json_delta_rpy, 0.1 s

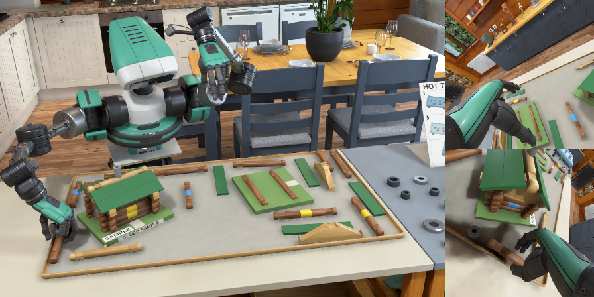R 651 -393 863, -5 -22 -97, 25 94 -22, 31, tips 15 24 124, 24 70 125, 6 70 125, -10 40 66, -22 39 60. L 573 109 1181, 0 0 -100, -100 0 0, 96, tips 15 12 123, 24 -105 124, 6 -106 125, -10 -40 66, -22 -39 60. Base. Camera 1856 -354 1627, -85 32 -42, 38 93 -4

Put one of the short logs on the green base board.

{"right": {"position": {"x": 0.0, "y": 0.0, "z": -4.3}, "grip": 0.31, "thumb": {"thumb_x": -0.3, "thumb_y": 1.0, "thumb_z": 0.5}, "index": {"index_x": 0.1, "index_y": -1.4, "index_z": -0.1}, "middle": {"middle_x": 0.0, "middle_y": -1.2, "middle_z": -0.1}}}
